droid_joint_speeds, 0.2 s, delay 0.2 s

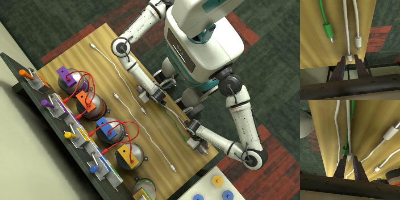R joints 82 -9 -122 92 -99 94 2, 330 -63 28, 12 -54 -83, 97 22 0, 24. L joints 56 76 -106 132 -138 95 -9, 208 440 24, -11 54 -84, -98 -20 0, 32. Torso joints 342. Base. Camera 485 300 1354, -12 -20 -97, -85 53 0

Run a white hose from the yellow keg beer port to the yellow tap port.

[0.01, 0.00, 0.01, 0.01, 0.01, 0.01, 0.00, 0.82, 0.02, 0.01, -0.01, 0.01, 0.01, 0.00, 0.00, 0.75, -0.005, 0.000, 0.000, 0.00]
